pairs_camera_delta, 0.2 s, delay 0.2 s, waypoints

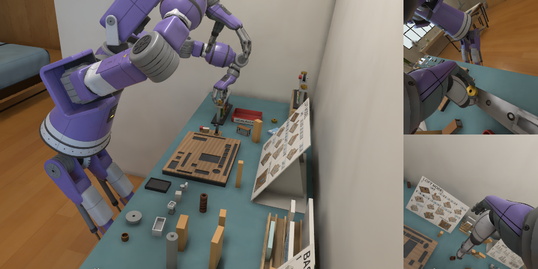R 76 -249 999, -5 88 47, 96 17 -21, 96, tips 15 -12 123, 21 106 124, 4 106 125, -13 107 122. L 90 -167 1657, -5 88 47, 77 -26 58, 24, tips 16 -28 124, 24 -67 125, 6 -68 125, -10 -43 56. Base. Camera 1552, 6 -88 -47

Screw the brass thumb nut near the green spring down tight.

R: position x=+0 y=+0 z=+0 rotation rx=+0.0 ry=+0.0 rz=+0.1 | L: position x=+0 y=+1 z=-1 rotation rx=+0.2 ry=+0.4 rz=+0.2 grip=-15 thumb thumb_x=-2 thumb_y=-3 thumb_z=-1 index index_x=+0 index_y=+1 index_z=-1 middle middle_x=+0 middle_y=+4 middle_z=-1 ring ring_x=+0 ring_y=+0 ring_z=+0 | base forward=+0 left=+1 turn_left=+0.0
